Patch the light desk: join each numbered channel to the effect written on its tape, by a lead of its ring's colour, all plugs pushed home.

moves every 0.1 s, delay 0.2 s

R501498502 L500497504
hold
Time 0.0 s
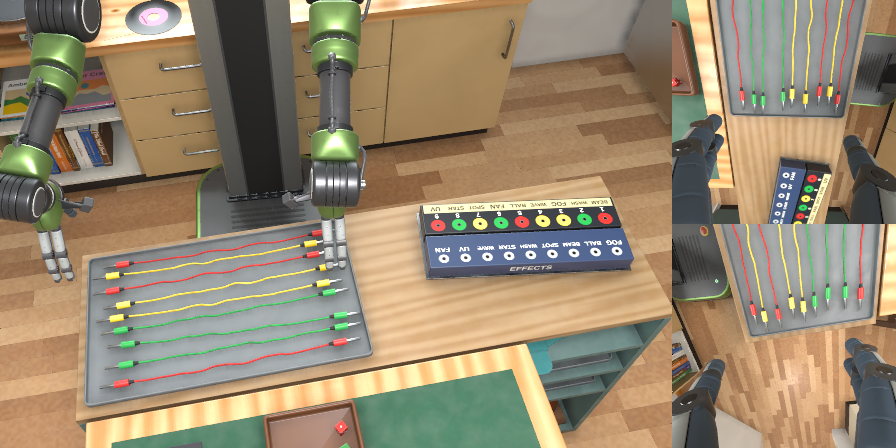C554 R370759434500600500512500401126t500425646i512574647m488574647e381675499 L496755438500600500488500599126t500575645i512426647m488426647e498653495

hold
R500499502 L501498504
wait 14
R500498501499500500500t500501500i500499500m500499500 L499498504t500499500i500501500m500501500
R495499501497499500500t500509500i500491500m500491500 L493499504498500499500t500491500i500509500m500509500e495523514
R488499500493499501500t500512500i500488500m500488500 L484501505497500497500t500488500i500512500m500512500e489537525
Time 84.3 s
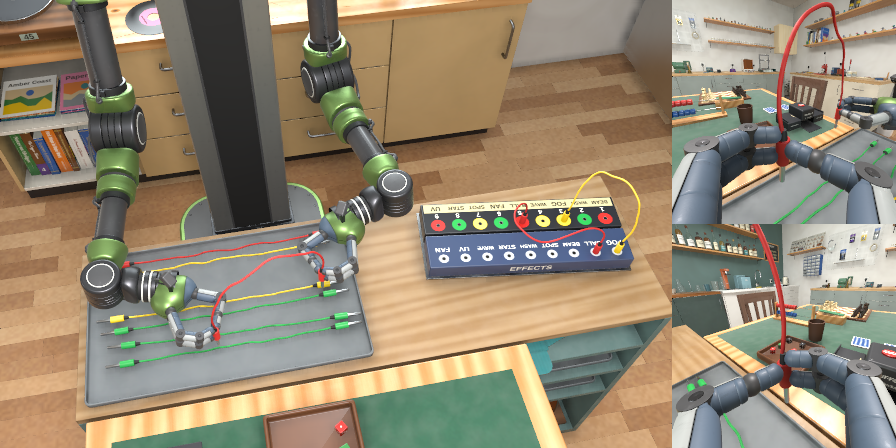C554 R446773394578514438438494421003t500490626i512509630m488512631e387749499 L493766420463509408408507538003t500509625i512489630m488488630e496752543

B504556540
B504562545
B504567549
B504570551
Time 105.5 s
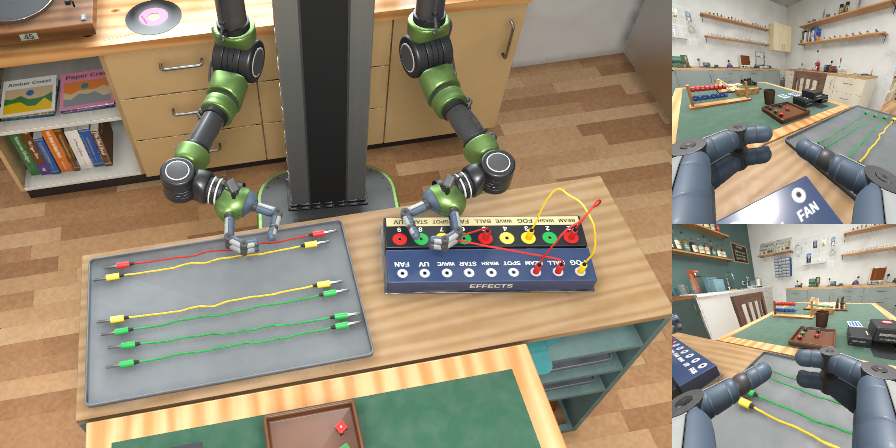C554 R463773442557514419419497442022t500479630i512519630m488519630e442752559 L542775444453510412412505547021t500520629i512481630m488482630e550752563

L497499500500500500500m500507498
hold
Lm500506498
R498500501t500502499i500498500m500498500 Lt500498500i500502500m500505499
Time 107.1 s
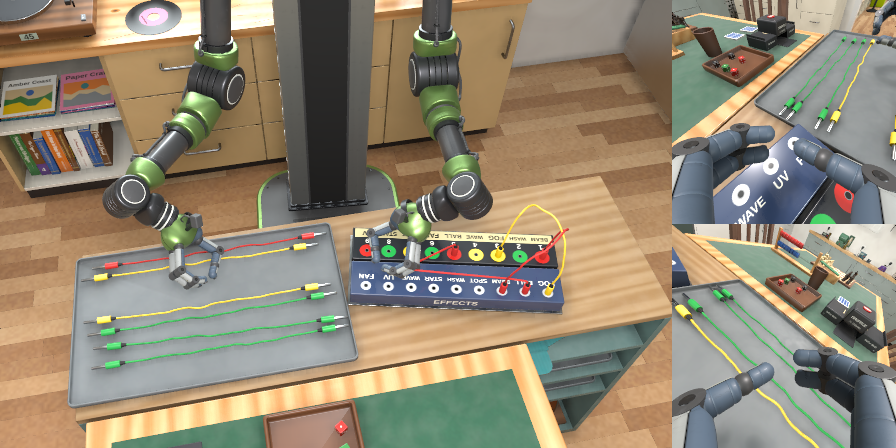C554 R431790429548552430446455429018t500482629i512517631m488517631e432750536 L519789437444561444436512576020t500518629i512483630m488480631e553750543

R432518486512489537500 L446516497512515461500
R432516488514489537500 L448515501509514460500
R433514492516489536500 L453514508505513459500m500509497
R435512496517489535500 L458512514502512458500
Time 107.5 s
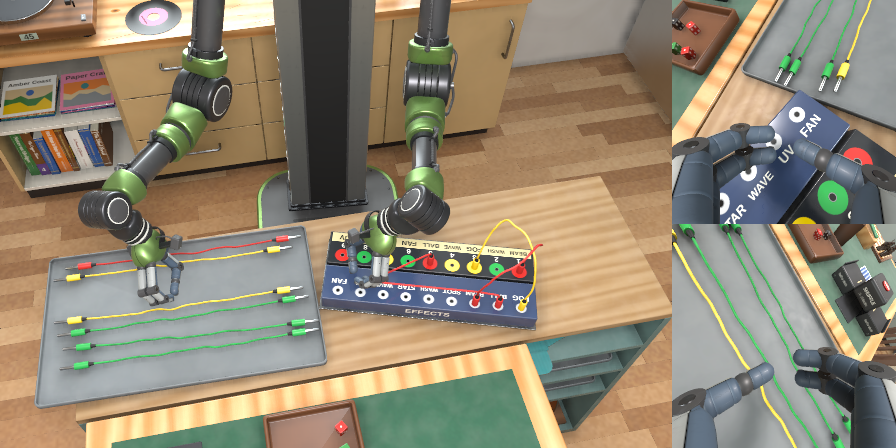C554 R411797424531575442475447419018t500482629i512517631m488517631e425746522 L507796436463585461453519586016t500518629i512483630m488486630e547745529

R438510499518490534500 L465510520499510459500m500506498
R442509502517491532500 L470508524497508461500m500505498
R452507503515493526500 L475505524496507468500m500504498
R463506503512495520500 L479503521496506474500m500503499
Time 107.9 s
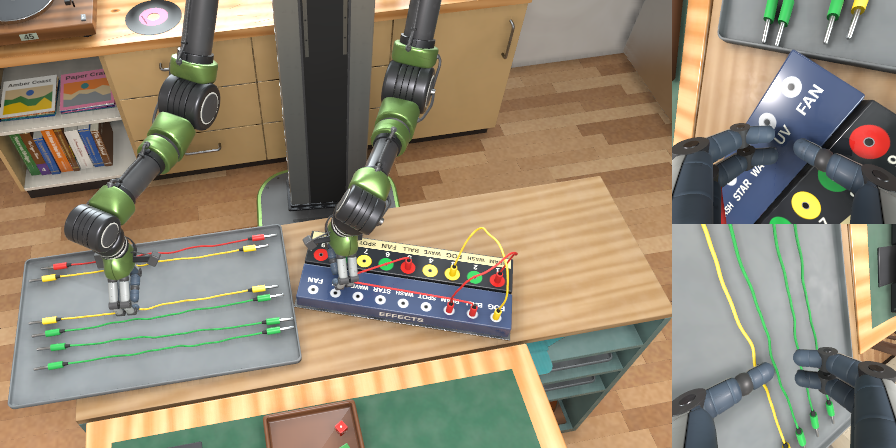C554 R391801422506591459502458409018t500482629i512517631m488517631e421740511 L498801440496594467469530590015t500518629i512483630m488488630e536742524

R477504503 L486501515t500502501m500499500
R489502502504499507500 L496501508498502489500m500494502
R498499501 L501501503t500504502m500493502
hold
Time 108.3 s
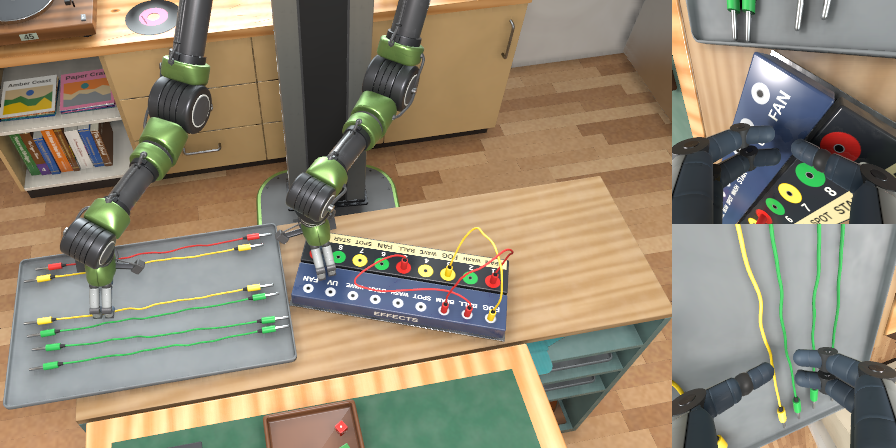C554 R378803424489595470514471405018t500482629i512517631m488517631e419735504 L492802445517591463483540590012t500516628i512483630m488490629e528741525

hold
Lt500505503
hold
Lt500506503
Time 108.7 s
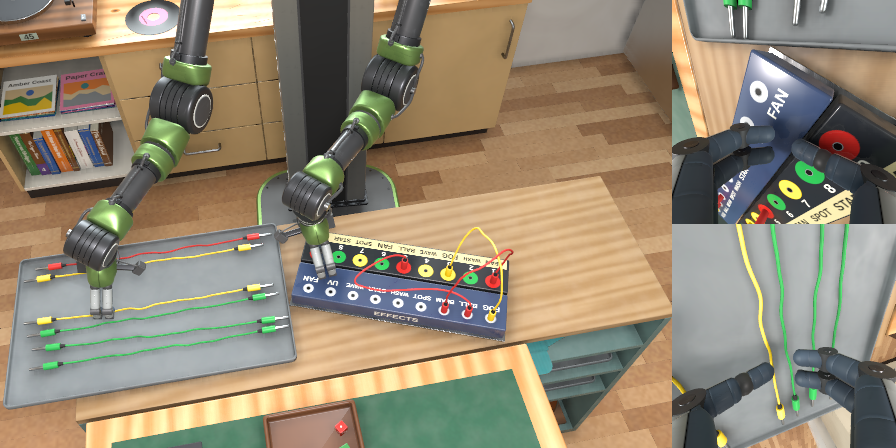C554 R378803423487595471515473405018t500482629i512517631m488517631e420735503 L492802445519591463484541590016t500516628i512483630m488484630e527741526

hold
R502499501 Lt500506503
Lt500506504
R502499501 Lt500507504
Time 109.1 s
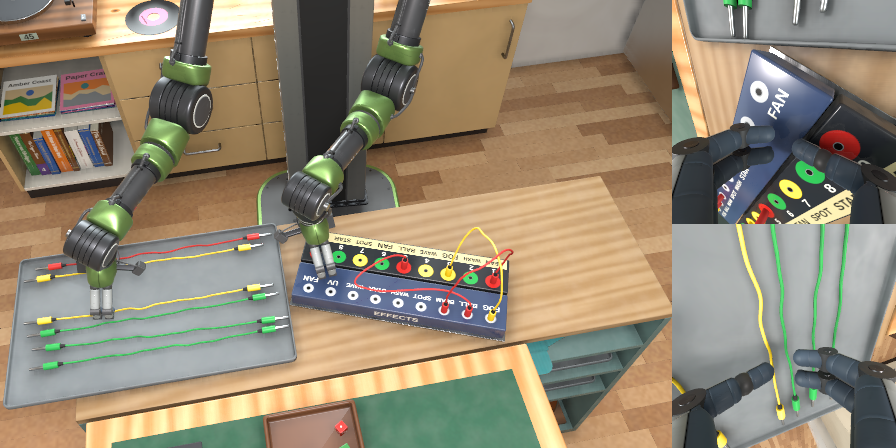C554 R378803423487595471515473405018t500482629i512517631m488517631e420735503 L492802445520591463484541590016t500517628i512483630m488484630e527741526

hold
Lt500507504
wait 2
R502496501498500500500 L502497501497500501500t500507504
R504492502497500501500 L502491502495500501500t500508504
R507486504494500501500 L502478503490500502500t500507504
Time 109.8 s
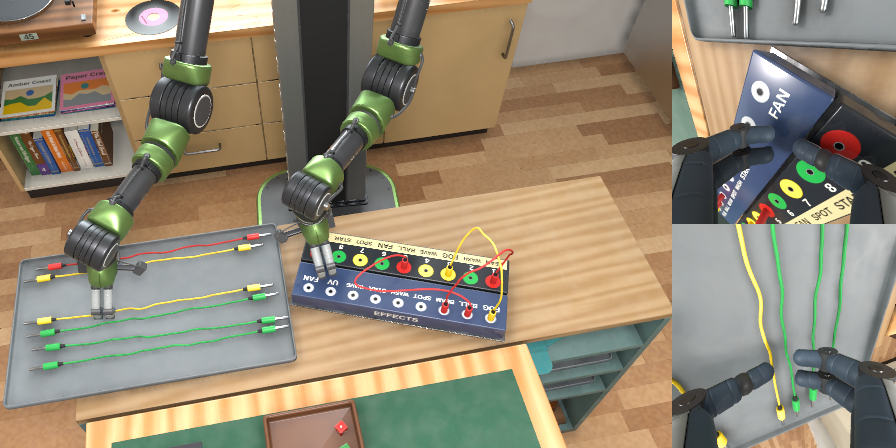C554 R379803424487595471515472405018t500482629i512517631m488517631e420735503 L493802445520591463484541590017t500517629i512483630m488484630e527741525

R510480505491500502500 L502466503485500502500
R513475506489500502500 L501455503481499503500t500499499
R517473508488500502500 L502450502480498504500t500495497
R524475510488501501500 L505453499482495505500t500494497
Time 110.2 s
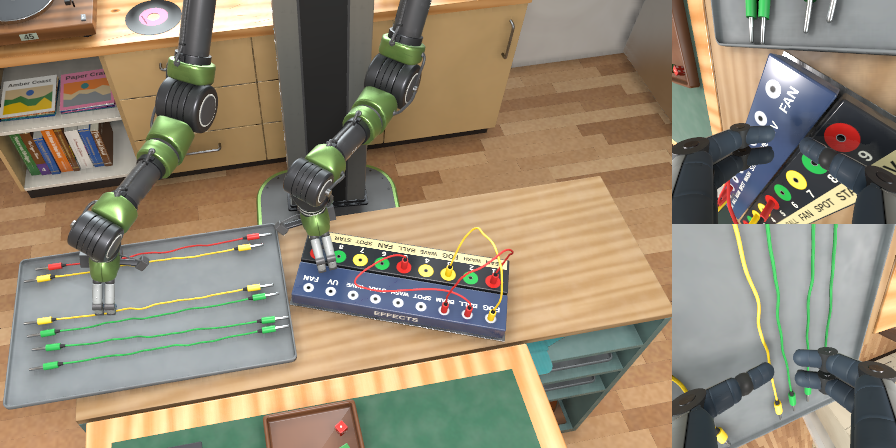C554 R380800424486593465515467407018t500482629i512517631m488517631e422738507 L493795445518587453483549585024t500524633i512483630m488484630e529743530

R533480513488502499500 L509460494486492507500
R546488517489503497500 L514470487493486510500t500498499
R558494521489505495500 L519480481498481513500
R568498523490506494500 L522486476503478515500
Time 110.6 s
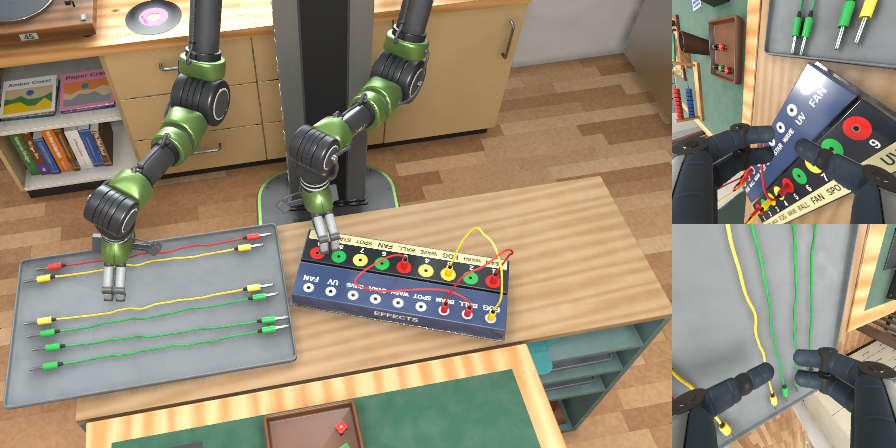C554 R388792427485587453515455412018t500482629i512517631m488517631e427744517 L494781444516578439476563574018t500519630i512483630m488484630e533746537

R572500525490506493500 L524490474505476516500
R573501526491506493500 L525492473506475517500
R573502526492506492500 L526493473507475517500
R569502525494506492500 L525495473509475517500
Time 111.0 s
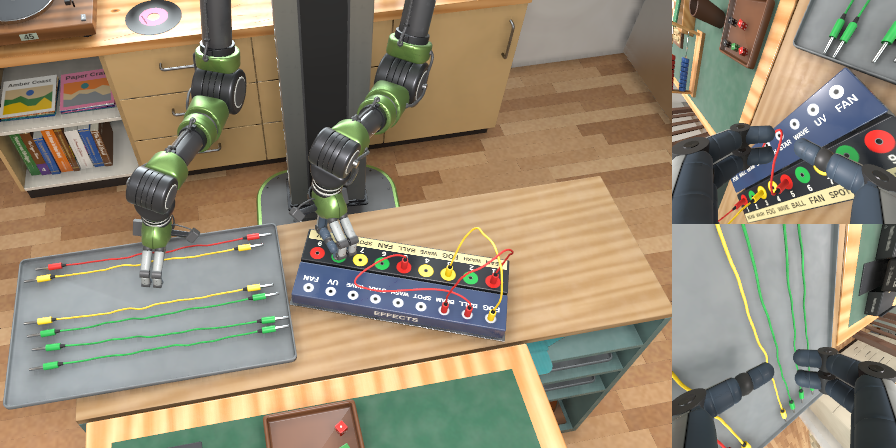C554 R408792433487583445507445416018t500482629i512517631m488517631e434749530 L500777437517582445451555567018t500518630i512483630m488484630e534745533

R565501523496506492500 L525497474511476516500
R560501521498505492500 L524499474513476515500
R556501519499505492500 L523501475514476515500
R554501519500504491500 L523502475515477515500
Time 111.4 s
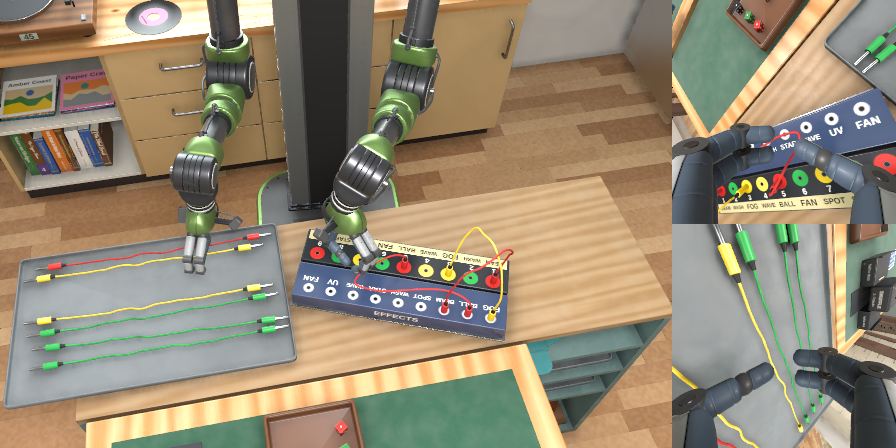C554 R429792440489580441497440420018t500482629i512517631m488517631e439751543 L508776429515589458426539555018t500518630i512483630m488484630e537742524

R553501519501504491500 L523503476515477515500
R552501519501504492500 L523504477515478515500
R551502518502504492500 L522506478514478514500
R547504515502503493500 L518512481512482512500
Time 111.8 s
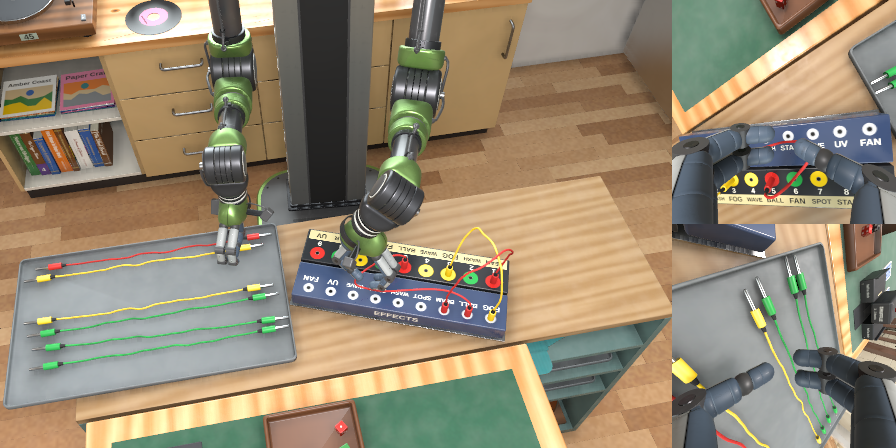C554 R445793446493581441487441420018t500482629i512517631m488517631e440752549 L514777422509597476410518539018t500518630i512483630m488484630e540736513

R542506512503502494500 L514519485509486509500
R536509509504501496500 L509529491506491506500
R531510507505501498500 L505537495
R527511505505500499500 L502541499
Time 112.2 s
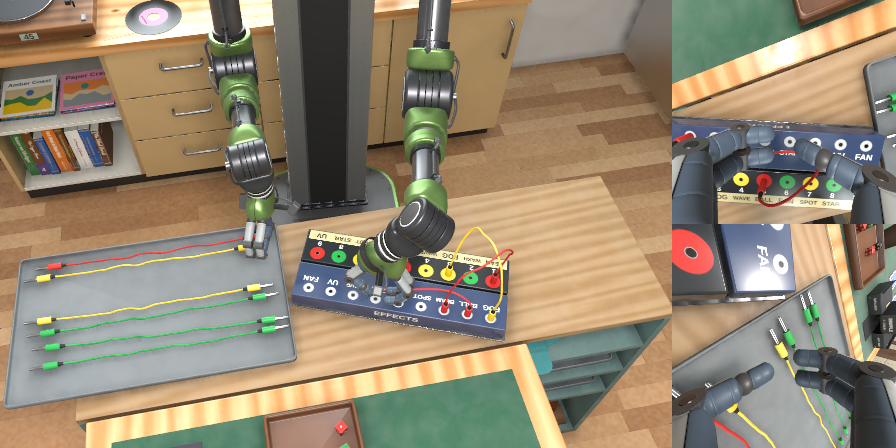C554 R460794450497582443481444420018t500482629i512517631m488517631e440752551 L520782416500599490403502522018t500518630i512483630m488484630e544730505

R523511504505500499500 L501540500
R519510503504499499500 L500533501
R514507502503499499500 L500525501
R509504501502500500500 L500515501
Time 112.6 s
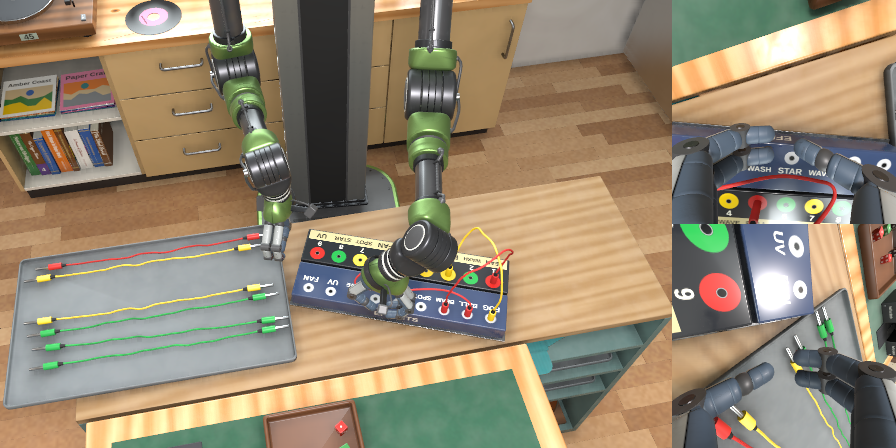C554 R468798451497585448480448417018t500482629i512517631m488517631e441752549 L520794415498600492402500519018t500518630i512483630m488484630e545728502

hold
hold
hold
hold
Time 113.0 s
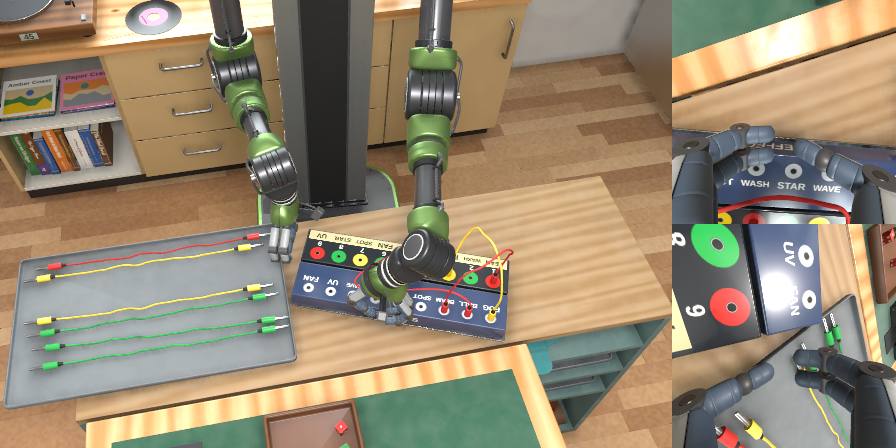C554 R471799452498586450480450416018t500482629i512517631m488517631e442752547 L520799415498600491402500519018t500518630i512483630m488484630e545728501

hold
R500499501
hold
L501500502
hold
hold
L500499501
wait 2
R501504501502500500500 L500503501
R501508500504500501500 L500507501
R502515499507500502500 L501513501
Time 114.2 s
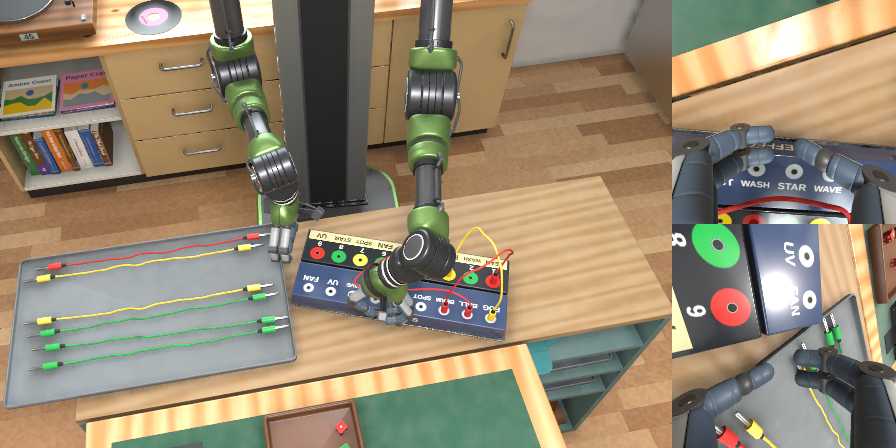C554 R471799452498586450480450416018t500482629i512517631m488517631e442752547 L521799415498600491402500519018t500518630i512483630m488484630e545728501

R502520499509500503500 L501518500
R502522499510500503500 L501520500
R502522499509500503500 L501520501
R504518499508500502500 L501517504
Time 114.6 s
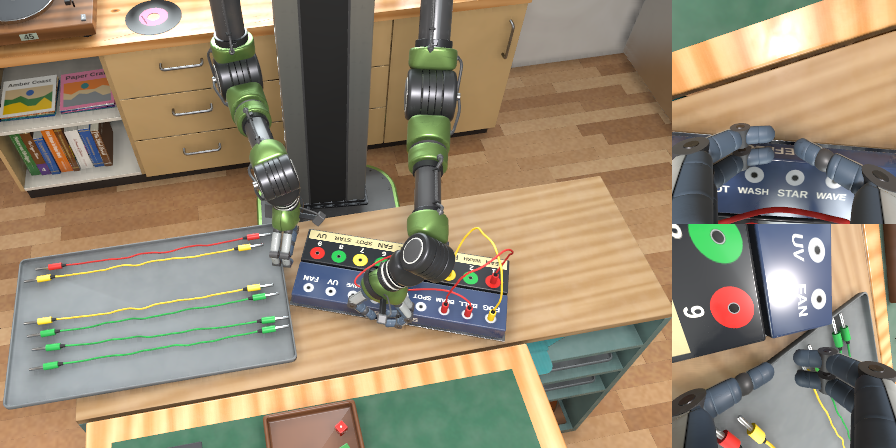C554 R471803452496589455480455413018t500482629i512517631m488517631e443751544 L521803415498600491402500519018t500518630i512483630m488484630e545727500

R505513500506500502500 L502513506
R509507500504500501500 L504508508
R512504501 L508504510
R516501502501499500500 L513501511500499500500
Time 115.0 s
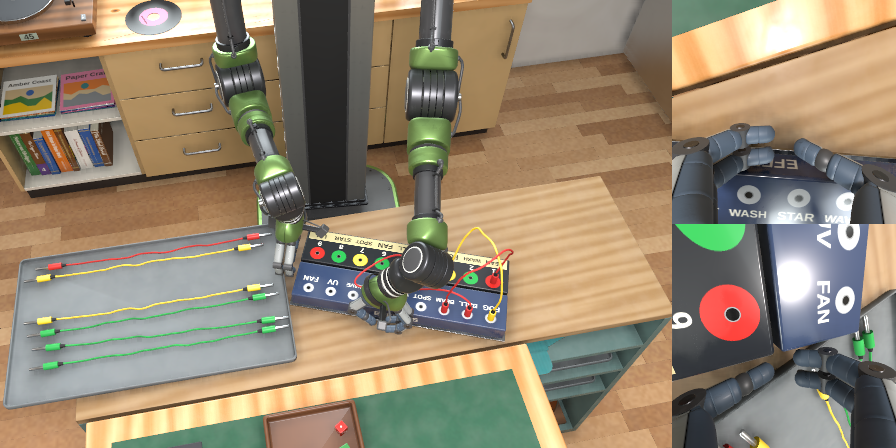C554 R472809451494593463481462409018t500482629i512517631m488517631e445751538 L521808415498600491402500519018t500518630i512483630m488484630e545725499

R519500503500498500500 L517500512
R525500504500497500500 L523500514501498500500
R532499505500496500500i500497499 L530501517501497500500m500496501
R539499507500495500500 L537501520500495500500
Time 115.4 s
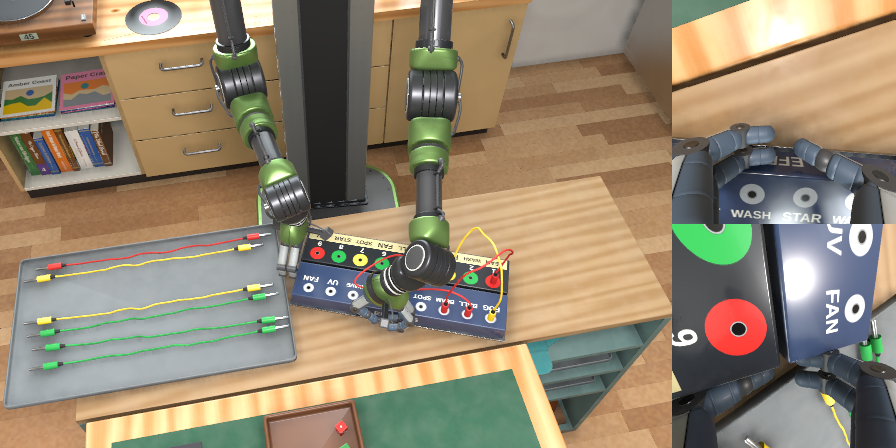C554 R474811452493593465481464409019t500482629i512519631m488517631e446750537 L522809417498600491402500520017t500518630i512483630m488486630e546728501

R544498508500493501500i500495499 L542501522m500492502
R548498508500492501500i500493499 L544501523500494500500m500491502
R548498508500492501500i500491498 L544501522500494500500m500490502
R544498507500492501500i500490498 L538501520m500489502
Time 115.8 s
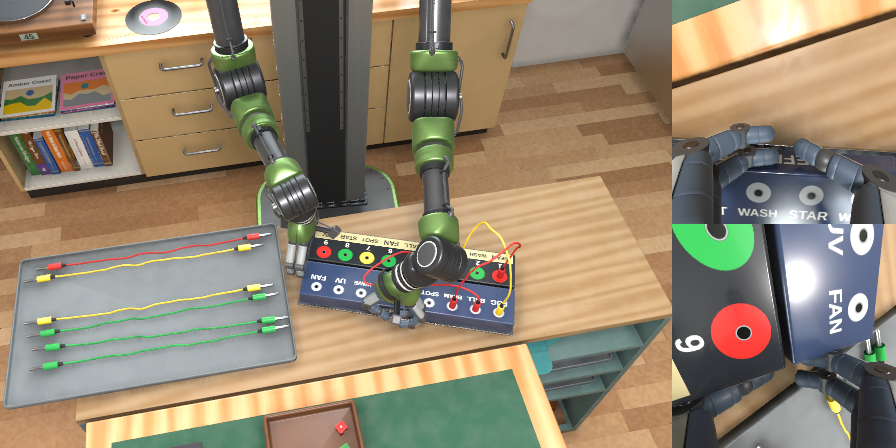C554 R479811453494593465480464409021t500482629i512522631m488517631e447750537 L530809419499600491402501519015t500518630i512483630m488489629e549732505

R538498506i500489497 L531501517500495501500m500489502
R530498504i500488497 L522502514
Ri500486496 Lm500490502
R519498502i500486496
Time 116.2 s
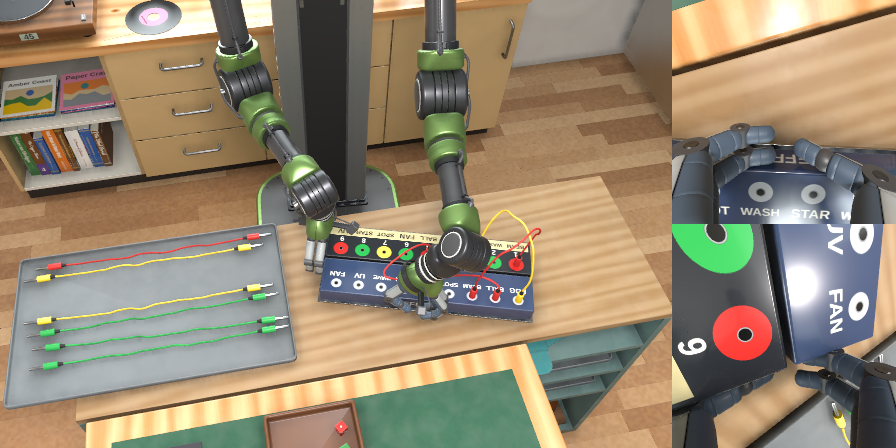C554 R489811455495594465483465408021t500482629i512523632m488517631e449750535 L541809423500600491401501516017t500518630i512483630m488485630e554735511

Ri500486495
Ri500486495
Ri500486494 Lm500494502
Ri500486494
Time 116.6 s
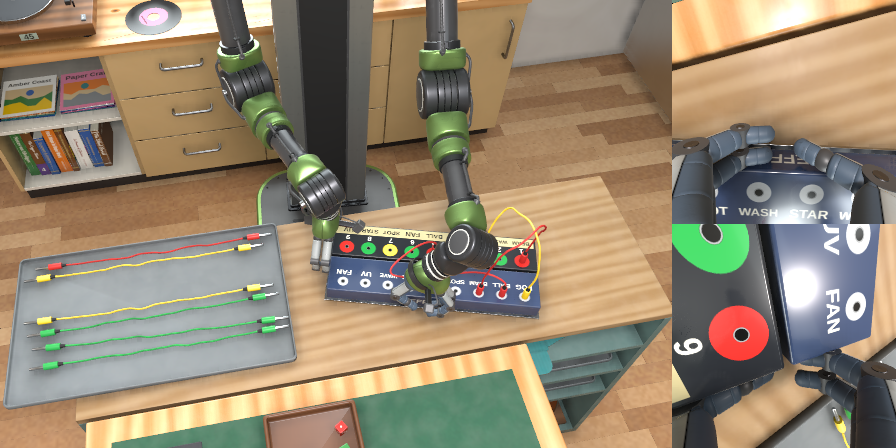C554 R492811455495593465484465408020t500482629i512521632m488517631e450750535 L543809425499600491401501514019t500518630i512483630m488482630e555736512

Ri500486494 Lm500496502
Lm500497502
Ri500487494 Lm500499501
Lm500501501
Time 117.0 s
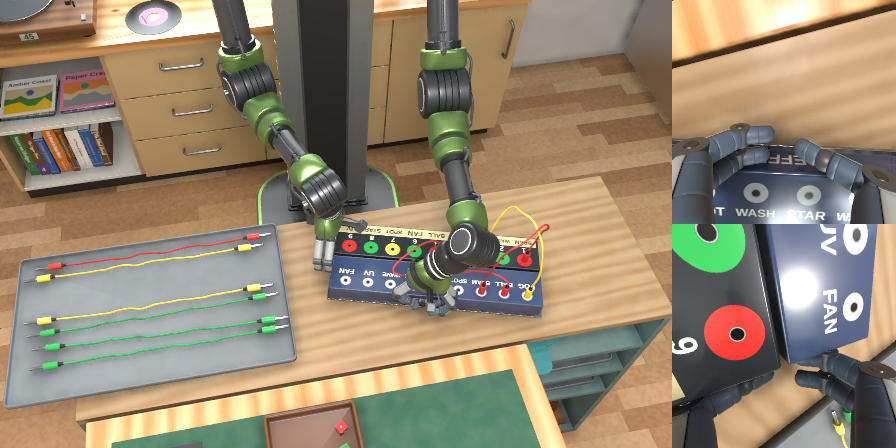C554 R493811455496593465484464408019t500482629i512518631m488517631e451750534 L544809425500600491401501514020t500518630i512483630m488479631e555736512

R508500502500496501500 Lm500502500
Ri500490494 Lm500504499
Ri500491495 Lm500505499
Ri500493496 Lm500506498
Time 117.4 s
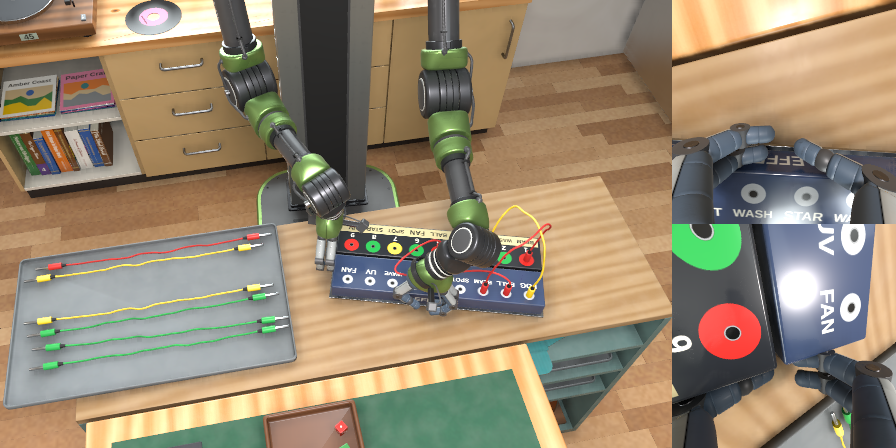C554 R494810455496593465485464408017t500482629i512515630m488517631e451749534 L545809426500600491401501513021t500518630i512483630m488477633e555736513

hold
R505499502i500495497 Lm500505498
Ri500497498
Ri500498499 Lm500504499
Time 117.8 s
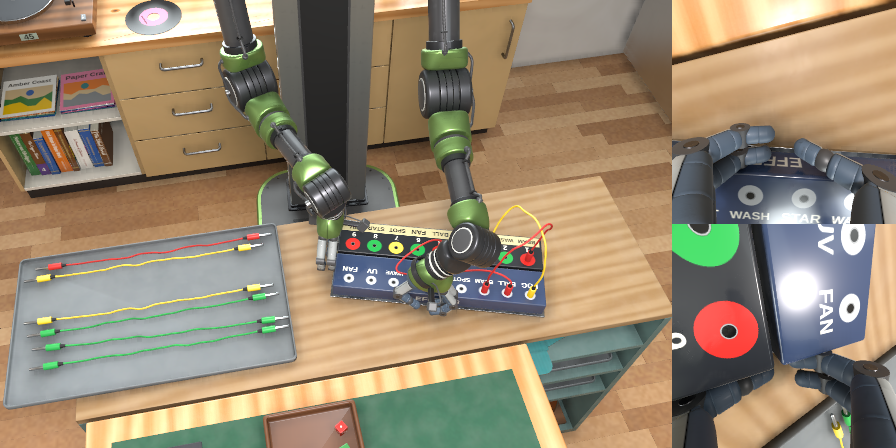C554 R494811455496593464487464408016t500482629i512512628m488517631e451749534 L545809426499600491401500513019t500518630i512483630m488481632e555737513

Ri500499499 Lm500503499
Ri500500501
Ri500501501 Lm500501499
Ri500502501 L500499501
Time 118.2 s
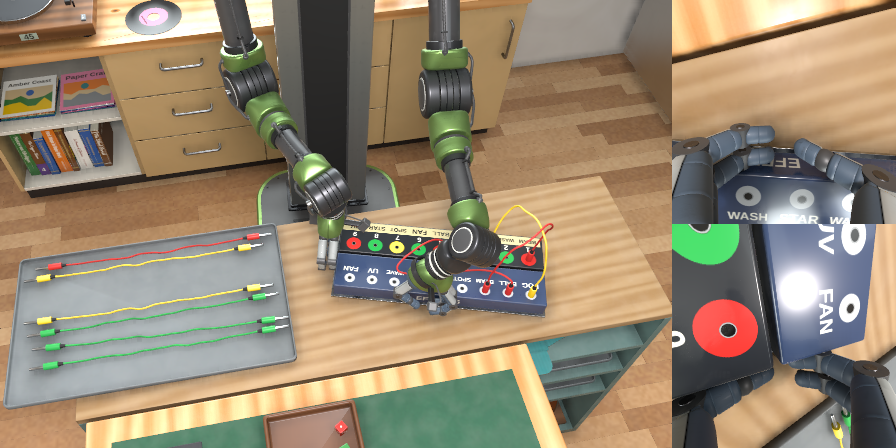C554 R494811456496593465487464407016t500482629i512512628m488517631e451749534 L545810426499600491401500513018t500518630i512483630m488484631e555737513

Ri500502501
Ri500503501
Ri500503501 Lm500499500
Ri500504502
Ri500504502
Ri500504502
hold
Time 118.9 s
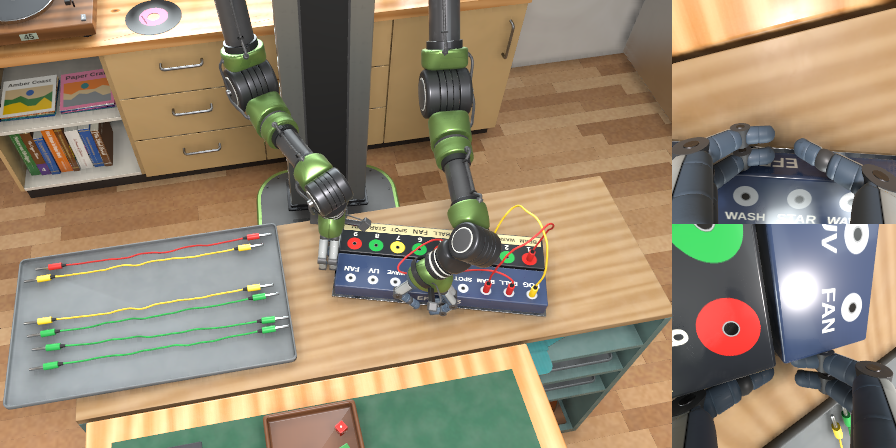C554 R495811456496593465488464407017t500482629i512515630m488517631e451749534 L545809426499600491401500513018t500518630i512483630m488484630e555737513

Ri500504501 Lm500500501
R503499500 L502499502
R506499501i500503501 L506499503
R511498502500499500500 L513499505500499500500
R518498504500498500500 L520499507500498500500m500499500
R526498505500497500500 L528500510500497500500
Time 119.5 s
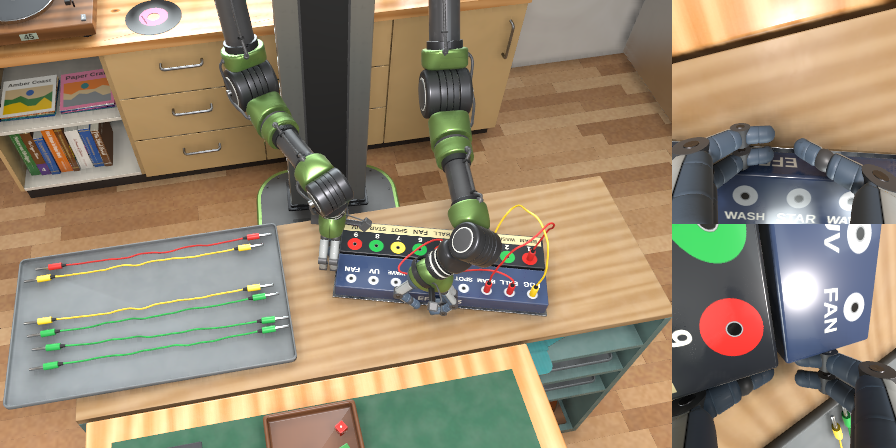C554 R495811456496593465488464407019t500482629i512518631m488517631e451749534 L545809426499600491401500513018t500518630i512483630m488483631e555737513

R535498507499495500500 L535500514500496500500
R544497508499494500500i500498500 L542501517500496500500
R553497509499492500500i500495500 L547501521500495500500m500494501
R557496509499492501500i500493499 L551501522500495500500m500492502
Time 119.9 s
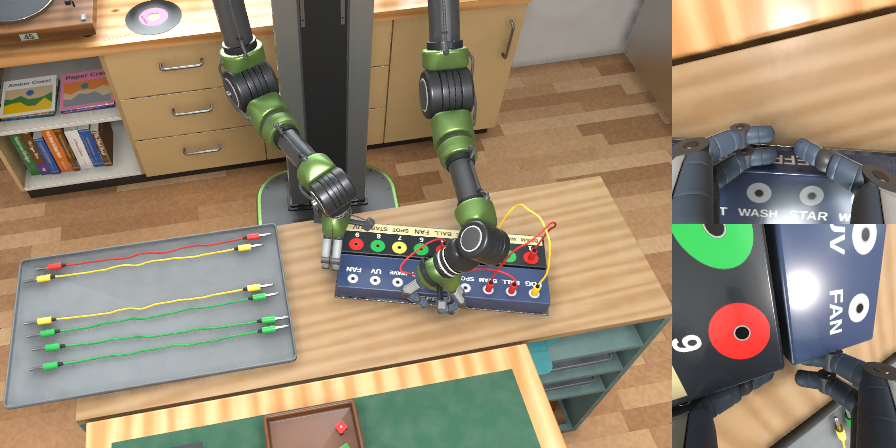C554 R497811457495594465487465407021t500482629i512522632m488517631e452749534 L550809426499600491401501512016t500518630i512483630m488487630e557737514

R559496510499491501500i500491498 L551502523500494501500m500491502
R559496510499490501500t500502499i500495498m500498499 L550502523500494501500m500491502
R559496510499490501500t500504498i500494497m500497498 L548502522500494501500m500491502
R559496510499490501500t500506497i500493497m500495498 L548502522500494500500m500491502
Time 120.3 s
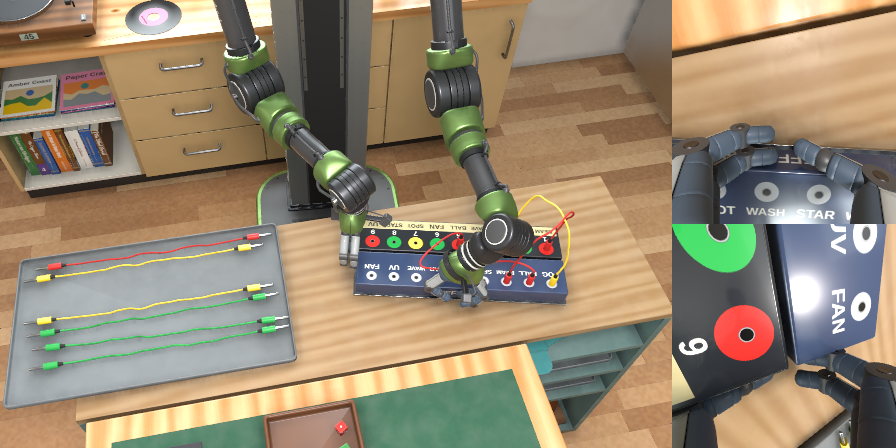C554 R508811459497594465489465407022t500482629i512524632m488517631e456748532 L563809430500600491400501509016t500518630i512483630m488487630e561739517

R560496510499490501500i500492497 L548502522500494500500m500491502
R560495510499490501500m500498499 L549501522500494500500
R560495511499490500500t500500501 L549501522500494500500
R559495511499490501500t500498501i500493498m500501500 L547501522500494500500m500494502
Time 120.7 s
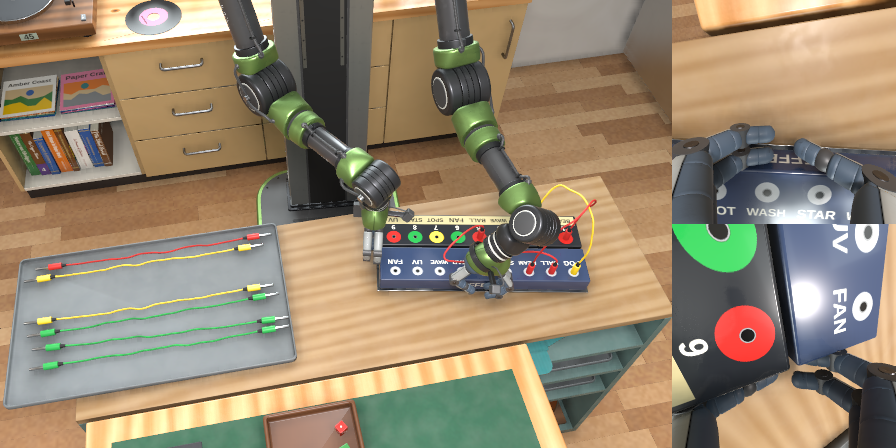C554 R520811462498594465493465407016t500487627i512525631m488513629e463746529 L576809435500600491400501504018t500518630i512483630m488483630e566740520

R557495511m500502501 L544501521m500495502
R554495510499491501500t500497501i500493499m500503501 L540501519500495501500m500496502
R548495509499491501500i500494499 L534501517500495501500m500497501
L527501512
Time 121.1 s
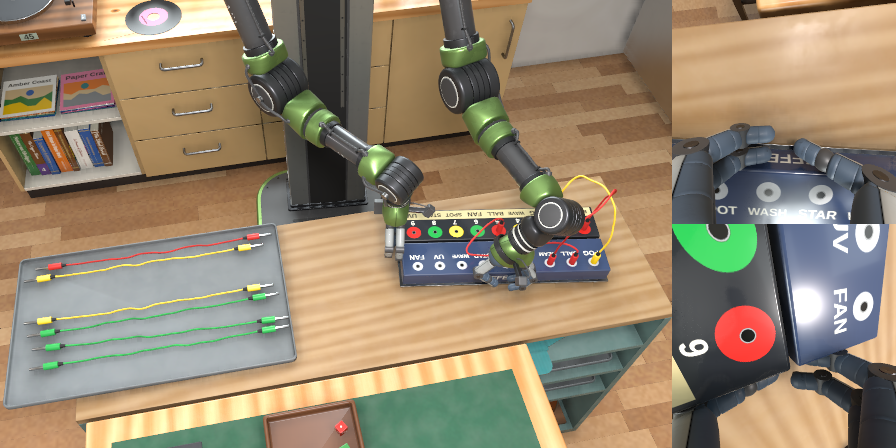C554 R532812464500594465496465407016t500486628i512525631m488513629e469743526 L589809440501600491400501500019t500518630i512483630m488481631e570740522

R527494506t500501500i500492498m500499500 L519501507m500498500
R516494504t500502499 L512500502m500499500
R510493503i500491497m500498499 L508499499m500499500
R508494503 L505499498
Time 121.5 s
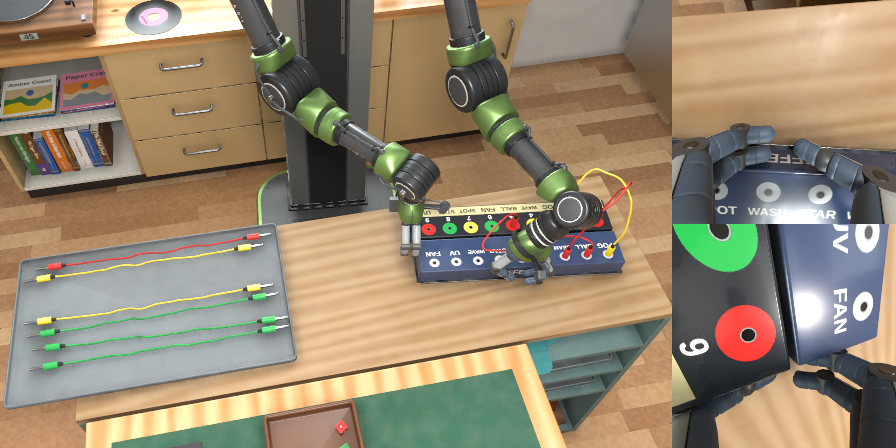C554 R539811466501594465499465406019t500485628i512525632m488515630e474741525 L598809443501600491400500497019t500518630i512483630m488481631e574739523

R507494503t500496502i500492498m500503501
Ri500491498 Lm500501500
Ri500490498
Ri500490497 Lm500502499
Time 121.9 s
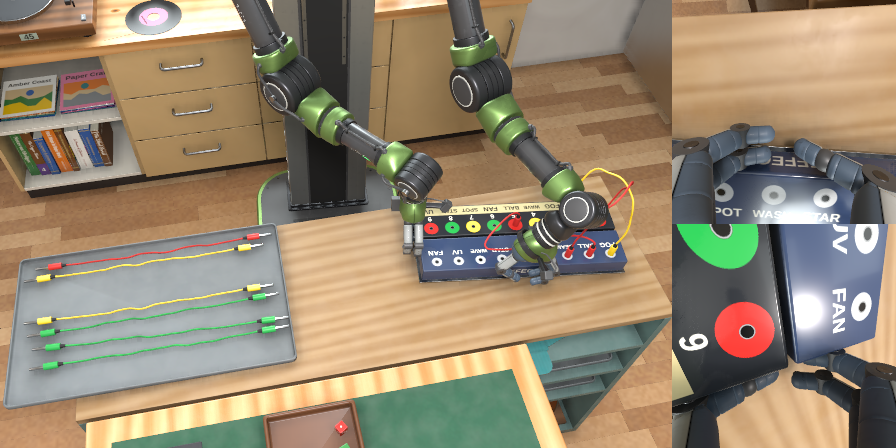C554 R540811466501594465501465406016t500486628i512524632m488514629e474741525 L600809443501600492400500496019t500518630i512483630m488480631e575738522

Ri500490496
Ri500490495
Lm500501500
Ri500492496
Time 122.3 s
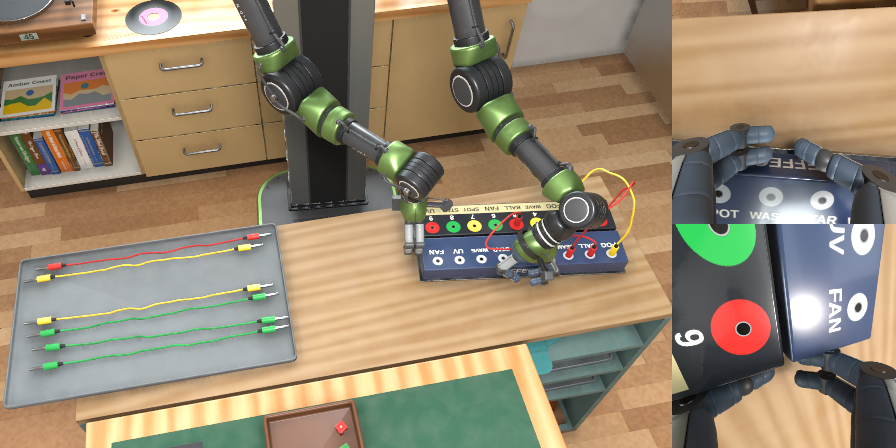C554 R540811466501594465502465406019t500482629i512520632m488517630e474741525 L600809442501600491400500496019t500518630i512483630m488482631e575738522

L499499500
Ri500494497
hold
hold
Ri500497498
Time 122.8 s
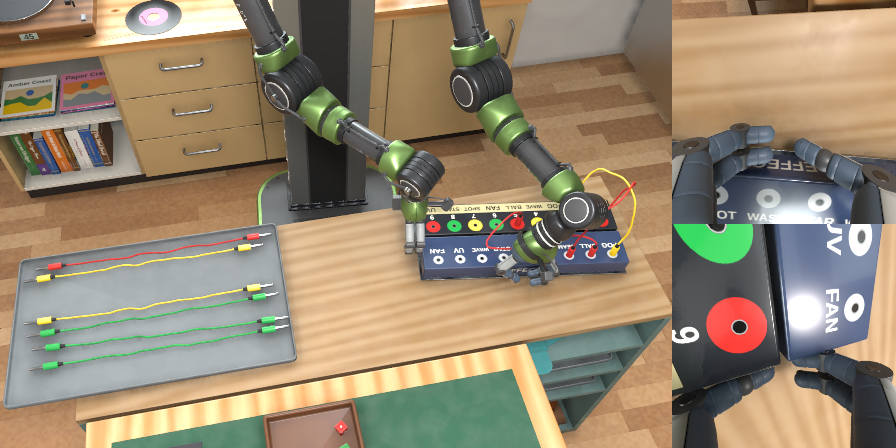C554 R541810466501593464503464407017t500482629i512515630m488517630e475741525 L600809442500600491400500496018t500518630i512483630m488483631e575738522

hold
Ri500499499
hold
Rt500498500i500502500m500502500 L499498501t500504500i500496500m500496500
R499495501i500503500 L499494501t500506500i500494500m500494500
R495492501499499499500t500498500i500504500 L499488501
R490485501498499498500i500504501 L499478500
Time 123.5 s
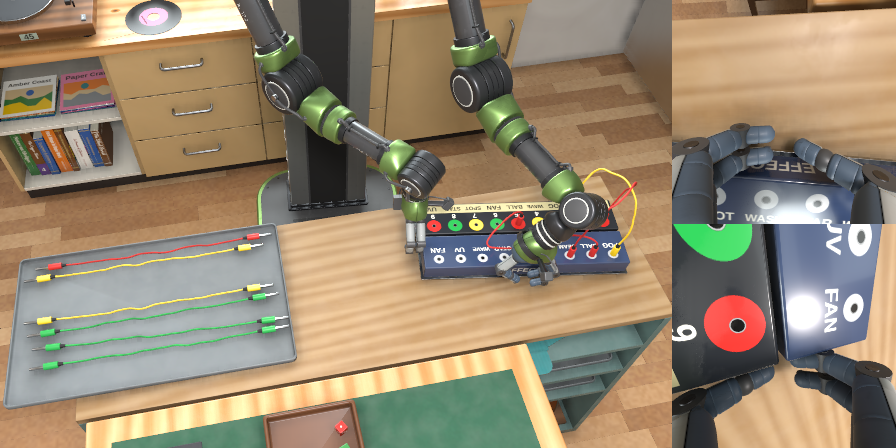C554 R541810466501593464503464407017t500482629i512514629m488517630e475741525 L600809442500600491400500496019t500519630i512482630m488482631e575738522

R483480501497499497500i500504501 L499469499
R478477500497499497500i500502501 L498461499
R474476499497498497500i500501501 L498458500499501499500
R472478496496495499500 L497462502497504496500
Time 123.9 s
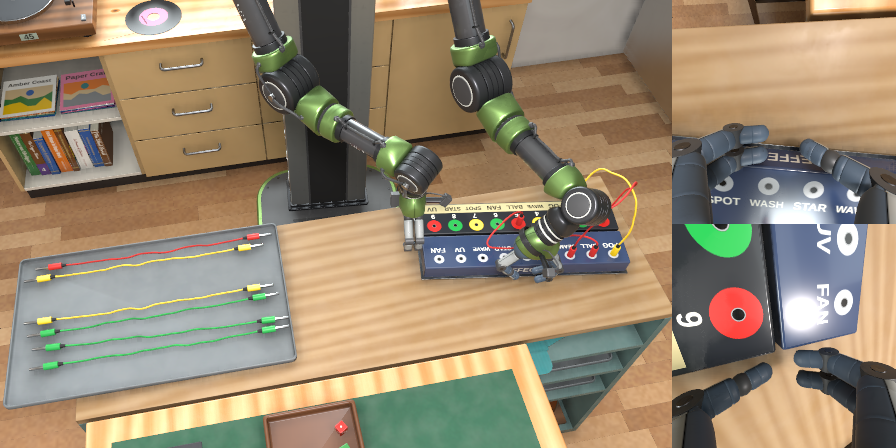C554 R539807467503593463504463407021t500480630i512518630m488519630e472742527 L600804442500600491400500496030t500524630i512477630m488477631e574738522

R470483493496490500500 L497468504495509493500
R469488489495484502500 L496477508492514490500
R467494485495480504500 L496484510490518487500
R466497483494476506500 L495489513489521485500
